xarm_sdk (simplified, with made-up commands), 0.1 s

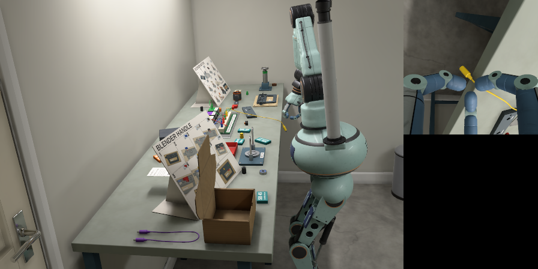R 113 -369 892, 33 2 -94, 94 -11 33, 15, tips 0 -16 131, 13 8 131, -13 8 131. Base. Camera 72 1833 1629, 22 -91 -34, -97 -21 -9
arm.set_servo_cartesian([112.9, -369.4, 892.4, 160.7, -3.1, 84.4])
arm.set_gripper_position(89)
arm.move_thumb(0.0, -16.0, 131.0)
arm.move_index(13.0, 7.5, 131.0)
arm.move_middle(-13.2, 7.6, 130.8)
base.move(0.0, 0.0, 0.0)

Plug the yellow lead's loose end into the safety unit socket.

arm.set_servo_cartesian([113.0, -378.6, 876.6, 156.1, -3.5, 86.7])
arm.set_gripper_position(57)
arm.move_thumb(0.0, -15.9, 130.8)
arm.move_index(11.8, 7.2, 130.6)
arm.move_middle(-12.0, 7.3, 130.5)
base.move(0.1, 0.1, 0.0)
